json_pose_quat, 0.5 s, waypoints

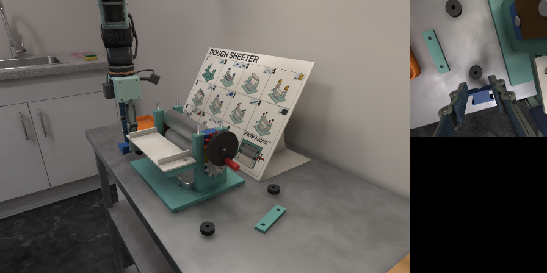R 396 337 849, 0 0 -100, -3 -100 0, 41. Base. Camera 186 -389 1171, 49 78 -40, 84 -54 -2
{"arm": {"position": [0.396, 0.337, 0.849], "rotation": [0.001, 1.000, -0.016, -0.001], "gripper": 0.041}, "base": [0.000, 0.000, 0.000]}

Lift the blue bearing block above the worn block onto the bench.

{"arm": {"position": [0.396, 0.336, 0.828], "rotation": [-0.003, 1.000, 0.007, -0.003], "gripper": 0.039}}
